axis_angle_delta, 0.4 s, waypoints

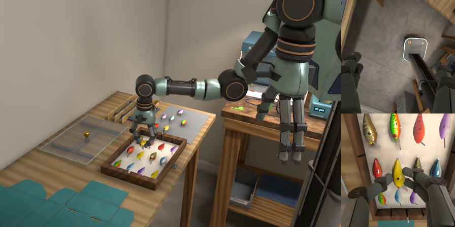R 536 -257 64, 0 0 -100, -90 44 0, 16, tips 0 -17 145, 12 15 146, -12 17 147. L 315 327 460, 0 0 -100, 0 -100 0, 126, tips 0 75 145, 12 -74 147, -12 -74 147. Base. Camera 576 833 763, -11 -88 -46, -99 9 7

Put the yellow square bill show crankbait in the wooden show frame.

right position: 1.1 1.0 -1.6; rotation: -0.01 -0.97 -0.25 0.3; gripper: 0.2; thumb: 0.0 1.3 -0.5; index: 0.0 -0.8 -0.3; middle: 0.0 -1.1 -0.4
left position: -0.1 -0.1 0.0
base: 0.0 0.0 0.0
